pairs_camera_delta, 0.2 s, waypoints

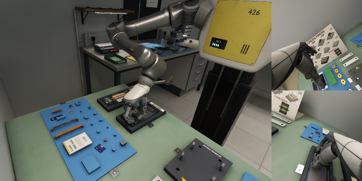R 0 120 597, 2 94 34, -81 21 -54, 7, tips 17 34 122, 18 67 124, 7 48 68, -12 46 60. L 244 65 159, -7 86 50, 75 -28 59, 104, tips 9 10 133, 25 -112 135, 7 -113 135, -11 -113 131. Base. Camera 1229, 7 -86 -50

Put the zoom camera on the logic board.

R: position x=+2 y=-5 z=-2 rotation rx=+0.3 ry=+0.3 rz=-0.4 grip=+3 thumb thumb_x=-1 thumb_y=-3 thumb_z=+1 index index_x=+0 index_y=+0 index_z=+0 middle middle_x=+0 middle_y=+0 middle_z=+0 ring ring_x=+0 ring_y=+0 ring_z=+0 | base forward=+0 left=+0 turn_left=+0.0
